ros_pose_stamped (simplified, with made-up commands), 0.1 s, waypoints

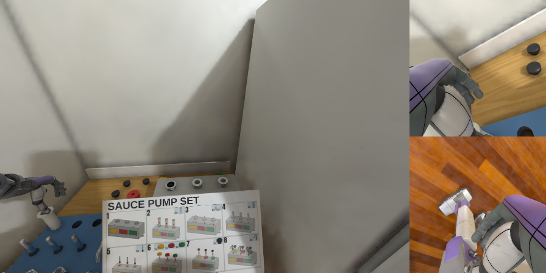R -29 -214 491, 75 43 -50, -60 12 -79, 30, tips 15 25 124, 21 69 125, 4 69 126, -12 70 122. L 393 606 932, 0 0 -100, -88 -48 0, 56, tips 15 -11 124, 24 -82 126, 6 -82 125, -10 -40 66. Base. Camera 173 18 1354, 88 17 -45, 20 -98 0
right_pose: {position: {x: -0.0285, y: -0.2139, z: 0.4907}, orientation: {x: -0.646, y: 0.579, z: -0.153, w: 0.474}}
right_gripper: {position: 0.0295}
right_thumb: {thumb_x: 0.0148, thumb_y: 0.0248, thumb_z: 0.1243}
right_index: {index_x: 0.0210, index_y: 0.0692, index_z: 0.1251}
right_middle: {middle_x: 0.0040, middle_y: 0.0694, middle_z: 0.1258}
right_ring: {ring_x: -0.0125, ring_y: 0.0700, ring_z: 0.1217}
left_pose: {position: {x: 0.3933, y: 0.6064, z: 0.9317}, orientation: {x: 0.861, y: -0.509, z: 0.001, w: 0.002}}
left_gripper: {position: 0.0560}
left_thumb: {thumb_x: 0.0147, thumb_y: -0.0110, thumb_z: 0.1244}
left_index: {index_x: 0.0239, index_y: -0.0820, index_z: 0.1257}
left_middle: {middle_x: 0.0063, middle_y: -0.0821, middle_z: 0.1251}
left_ring: {ring_x: -0.0100, ring_y: -0.0402, ring_z: 0.0656}
base: {forward: 0.0000, left: 0.0000, turn_left: 0.000}

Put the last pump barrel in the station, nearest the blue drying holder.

right_pose: {position: {x: -0.0285, y: -0.2139, z: 0.4907}, orientation: {x: -0.646, y: 0.577, z: -0.152, w: 0.476}}
right_gripper: {position: 0.0296}
right_thumb: {thumb_x: 0.0151, thumb_y: 0.0241, thumb_z: 0.1243}
right_index: {index_x: 0.0210, index_y: 0.0684, index_z: 0.1256}
right_middle: {middle_x: 0.0040, middle_y: 0.0692, middle_z: 0.1254}
right_ring: {ring_x: -0.0125, ring_y: 0.0709, ring_z: 0.1217}
left_pose: {position: {x: 0.3791, y: 0.6415, z: 0.9047}, orientation: {x: 0.851, y: -0.525, z: -0.001, w: -0.002}}
left_gripper: {position: 0.0563}
left_thumb: {thumb_x: 0.0152, thumb_y: -0.0103, thumb_z: 0.1243}
left_index: {index_x: 0.0239, index_y: -0.0821, index_z: 0.1257}
left_middle: {middle_x: 0.0062, middle_y: -0.0822, middle_z: 0.1250}
left_ring: {ring_x: -0.0100, ring_y: -0.0402, ring_z: 0.0657}
base: {forward: -0.0005, left: 0.0004, turn_left: 0.000}
